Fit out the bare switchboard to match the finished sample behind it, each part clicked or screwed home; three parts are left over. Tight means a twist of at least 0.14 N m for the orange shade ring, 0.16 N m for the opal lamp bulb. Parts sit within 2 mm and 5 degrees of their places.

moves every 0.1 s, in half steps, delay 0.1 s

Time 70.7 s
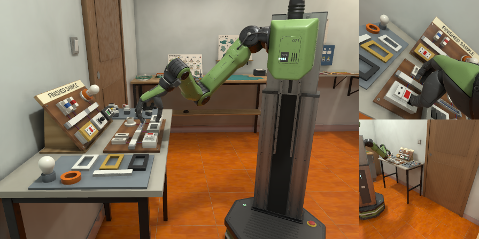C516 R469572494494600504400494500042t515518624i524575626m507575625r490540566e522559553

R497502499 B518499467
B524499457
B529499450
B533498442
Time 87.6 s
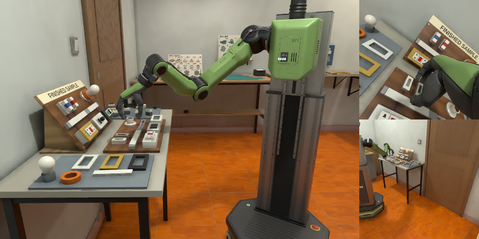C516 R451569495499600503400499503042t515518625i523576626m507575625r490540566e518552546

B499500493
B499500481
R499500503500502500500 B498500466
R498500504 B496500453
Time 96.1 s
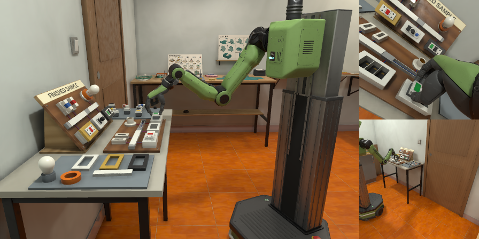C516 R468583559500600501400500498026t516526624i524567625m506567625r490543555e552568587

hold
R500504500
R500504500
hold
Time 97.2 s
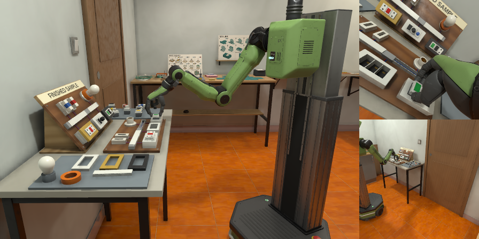C516 R468585558500600500400500498026t516526624i524567625m506567625r490543555e553569587

R500520500500500500500
R501524502
R501532502
R501536502t501527490i498487496
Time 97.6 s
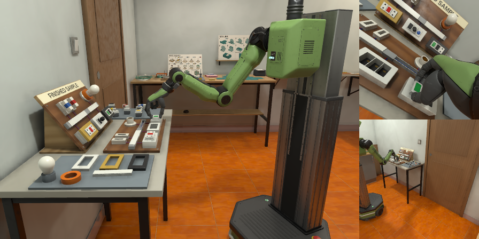C516 R468587558498600500400498498026t516525624i524566625m506567625r490543555e554569588

R499536503t502530490i498486496m500488496
R499534503t503533488i498484495m500486495
R499524503t504537485i498482494m500484494
R501512502t504538485m499484494
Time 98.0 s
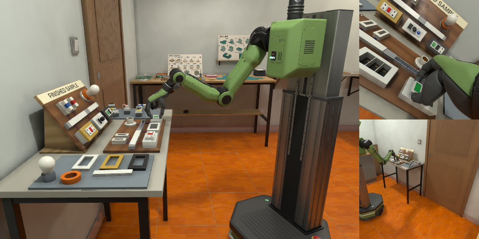C516 R468587558498600499400498498026t516525624i523566625m506566624r490543555e554570588

R500502500
R500494500t503536485
R501492502t503534487i498484495m499486494
Rt502530489i498485495m500487494
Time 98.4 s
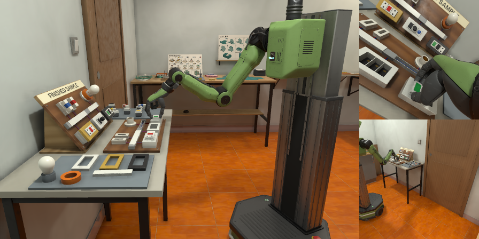C516 R468587558500600500400500498026t516525624i524566625m506566625r490543555e553569587

Rt502528491i498486496m500488495
R499494503t501525492i498487496m500489496
Rt501519495i499491498m499492497
R501498502t500507499i500497499m500497499
R501500502t500499500i500501500m500501500
Rt500498500i500502500m500502500
R500494500t500497500i500503500m500503500
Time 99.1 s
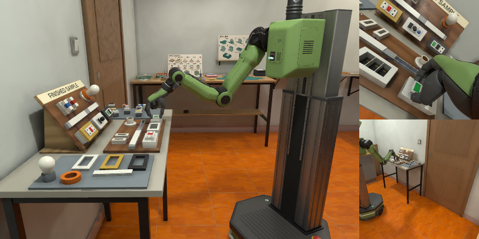C516 R468587558500600500400500498029t516524625i524568625m507568625r490543555e553569588

R499466498t500497500i500504500m500504500
R498436494t499494500i500506500m500506500r500498505
R493430466498492501500t499496500r500499505
R488444433496484501500t499498500r500499505
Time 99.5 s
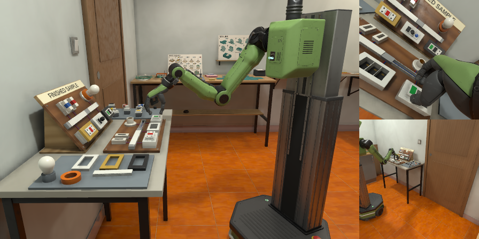C516 R468580558499600500400499498038t516520625i524573626m507573625r490542557e550567587

R483466405494476499500r500499505
R480484385494470499500r500499505
R479492377496466501500r500499504
R477494375497464502500t500501500
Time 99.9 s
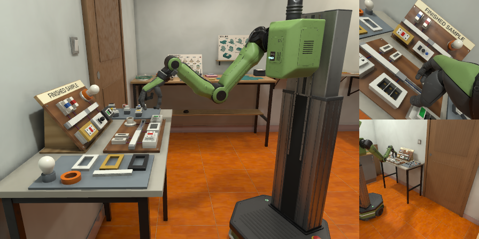C516 R465571539500600497402500481043t515518625i524575626m507575625r490541564e545561572

R480494375501464502500
R484494380504464502500
R487494400504468502500
R491496426506476501500
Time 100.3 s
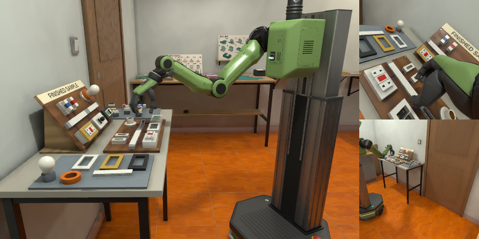C516 R460570513501600497411500455042t515518625i524575626m507575625r490540566e541551556

R496498459504486502500
hold
hold
hold
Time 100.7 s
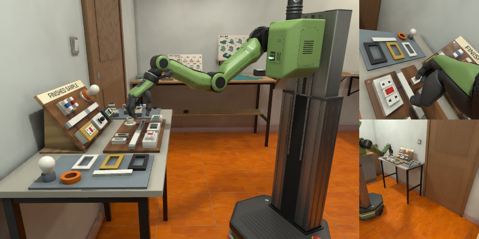C516 R459570503500600500417500445042t515518625i524575626m507575625r490540566e538545550

R500500500500500500500 B500500499
B500500494
B500500485
B500500473
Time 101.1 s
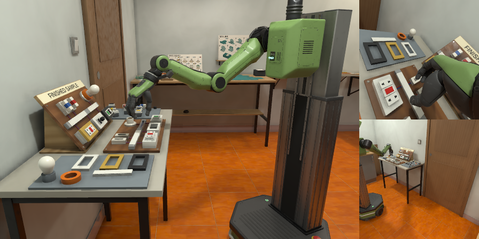C516 R459570504500600500416500445042t515518625i524575626m507575625r490540566e539545551

B500500463
R499498503 B500500453
B500500445
B500500437
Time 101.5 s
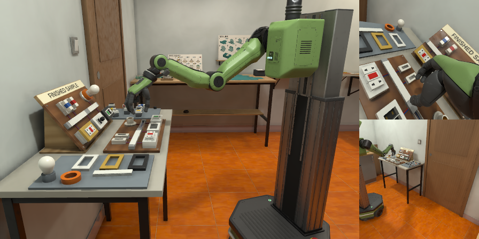C516 R454569522500600500411500455042t515518625i524575626m507575625r490540566e539545561

R501500502 B500500432
B500500427
B500500423
B500500422
